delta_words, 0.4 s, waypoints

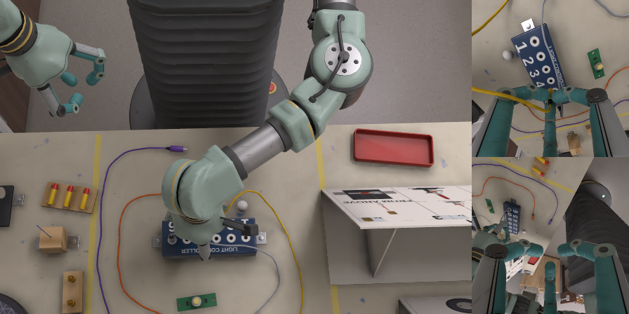R -222 771 434, 35 94 2, 13 -7 99, 26, tips 0 -21 132, 18 10 133, -18 10 132. L -37 969 254, 0 100 0, 21 0 -98, 7, tips 0 11 132, 11 -4 132, -10 -6 132. Base. Camera 1055, 3 92 38, 100 -3 0

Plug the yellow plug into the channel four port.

R right 1 tipaway 0 close 1t500500500i500500500m500499499 L down 2 near 1 tipaway 0 open 3t500483486i475511475m525514475 B500500500
